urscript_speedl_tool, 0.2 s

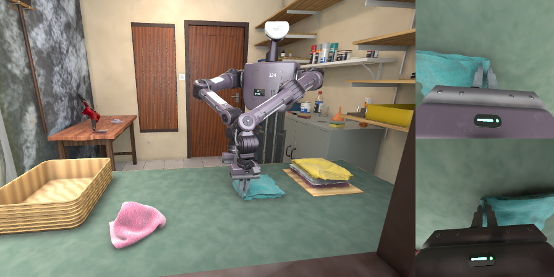R 127 432 880, 3 98 -20, 99 0 14, 9. L 143 433 761, -1 100 9, -99 0 -14, 9. Base. Camera 453, 0 27 96, 100 0 0

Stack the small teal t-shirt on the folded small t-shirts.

speedl(in_tool([0.000, 0.000, 0.000, 0.00, 0.00, 0.00]), a=5) # right
rq_move(237) # right
speedl(in_tool([0.000, 0.000, 0.000, 0.00, 0.00, 0.00]), a=5) # left
rq_move(240) # left
set_base([0.000, 0.000, 0.00])
